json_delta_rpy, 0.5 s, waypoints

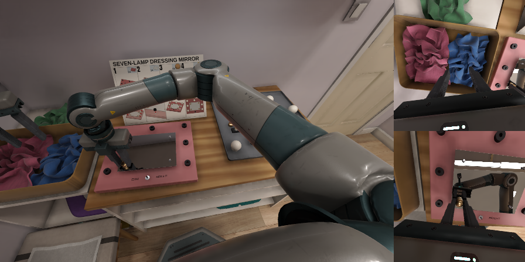R 483 144 58, 0 0 -100, -26 -97 0, 23. L 611 413 156, 0 0 -100, 12 -99 0, 60. Base. Head -19 49. Camera 129 -22 567, 62 -21 -76, -33 -95 0

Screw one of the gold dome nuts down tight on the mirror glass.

{"right": {"position": {"x": -0.3, "y": 0.3, "z": 0.0}, "rotation": {"roll": -0.2, "pitch": -0.4, "yaw": -69.6}, "grip": 0.00}, "left": {"position": {"x": 0.2, "y": -0.2, "z": -0.1}}, "base": {"forward": 0.0, "left": 0.1, "turn_left": 0.0}}
